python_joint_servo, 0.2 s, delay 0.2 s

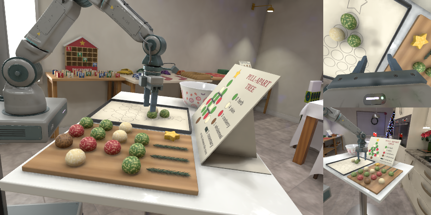R joints -4 29 -29 100 16 55 -43, 543 -156 81, 0 0 -100, 21 -98 0, 60. Torso joints 507. Base. Camera 412 -912 303, 22 93 -28, 97 -20 10
arm.servo_j([-0.068, 0.504, -0.502, 1.746, 0.284, 0.962, -0.753])
arm.gripper.move(0.060)
torso.move(0.507)
base.move(0.000, 0.000, 0.000)

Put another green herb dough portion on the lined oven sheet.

arm.servo_j([0.131, 0.544, -0.522, 1.689, 0.309, 0.989, -1.006])
